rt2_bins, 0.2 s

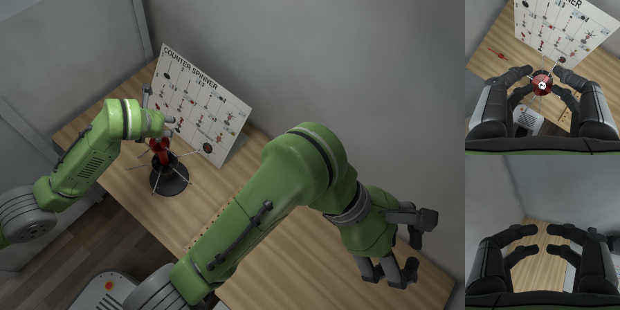R 564 -518 1484, 14 -81 -57, -98 -18 0, 11, tips 19 -14 130, 18 14 130, -18 14 131, -18 -14 131. L 637 58 1202, 46 19 -87, 40 -92 0, 31, tips 18 24 147, 18 -24 147, -18 -23 147, -18 24 146. Base. Camera 354 -302 1938, 40 17 -90, 54 -84 8

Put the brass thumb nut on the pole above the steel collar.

0 128 128 128 128 128 128 232 128 128 128 128 128 128 128 128 128 128 128 128 127 128 129 128 128 128 192 128 128 128 128 128 128 128 128 128 128 128 128 128 128 128
